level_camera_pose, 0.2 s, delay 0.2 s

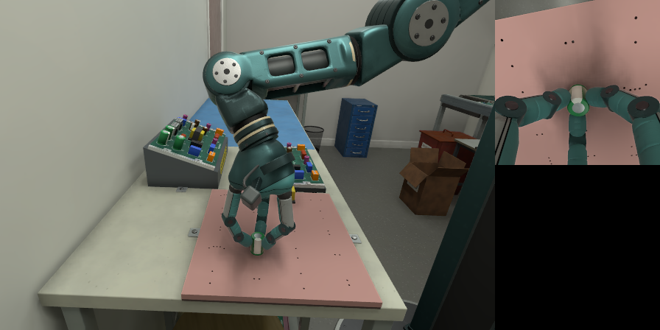R 26 282 366, 0 100 0, -75 0 66, 18, tips 0 -17 152, 16 9 152, -14 8 153. Base. Camera 1100, 1 40 92, 100 -3 0
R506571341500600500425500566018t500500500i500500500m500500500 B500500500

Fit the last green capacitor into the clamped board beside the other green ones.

R506569341500600500425500566014t500526484i469482476m532482475
